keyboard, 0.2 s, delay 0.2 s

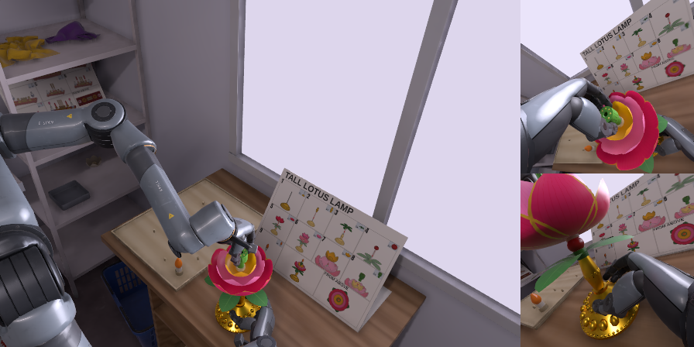R 1 992 703, -60 41 68, 68 -19 71, 48, tips 22 17 124, 26 77 124, 6 86 125, -13 41 61. L -10 794 716, 0 100 0, -38 0 -92, 29, tips 17 -26 124, 26 -72 125, 6 -71 125, -13 -40 66. Base. Camera 1034, 3 60 80, 100 -5 0

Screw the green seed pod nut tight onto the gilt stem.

R> x15 L> a1 e12 x18 thumb 0 -4 -1 index 0 2 0 middle 0 2 -1
